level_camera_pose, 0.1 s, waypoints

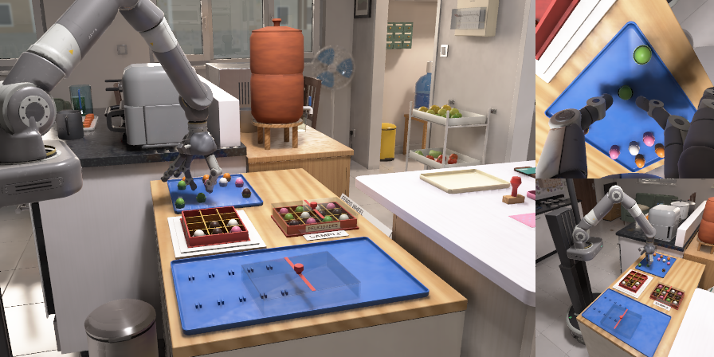R -219 474 1523, 1 100 -1, -87 1 50, 38, tips 0 -32 176, 30 125 157, 0 29 178, -30 125 157. Base. Camera 535, 0 29 96, 100 1 0
R445618631501600499413501550038t500500500i500500500m500500500r500500500 B500500500

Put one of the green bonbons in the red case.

R445626631501600499414501550038i500500499r500500499 B501500500
